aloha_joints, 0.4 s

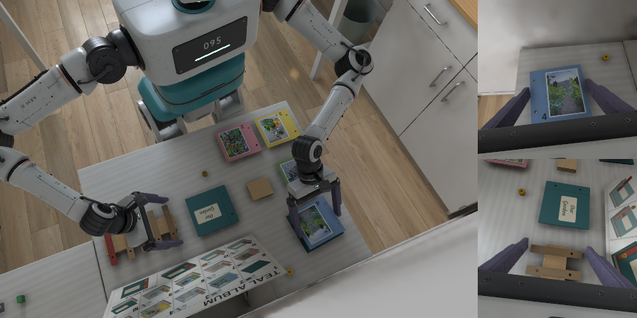R joints 25 83 -48 112 -73 55 -66, 368 -290 27, 9 54 -84, 98 -17 0, 128. L joints 68 25 -83 92 -141 72 67, 603 76 47, 57 -5 -82, -8 -100 0, 124. Torso joints 338. Base. Camera 681 -284 1024, -34 25 -90, 54 84 3
[1.189, 0.441, -1.456, 1.612, -2.469, 1.264, 1.174, 0.97, 0.442, 1.447, -0.830, 1.953, -1.278, 0.955, -1.151, 1.00, 0.338, 0.000, 0.000, 0.000]

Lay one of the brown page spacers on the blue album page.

[1.170, 0.434, -1.465, 1.592, -2.490, 1.241, 1.178, 0.89, 0.442, 1.447, -0.830, 1.954, -1.279, 0.954, -1.150, 1.00, 0.338, 0.000, 0.000, 0.001]
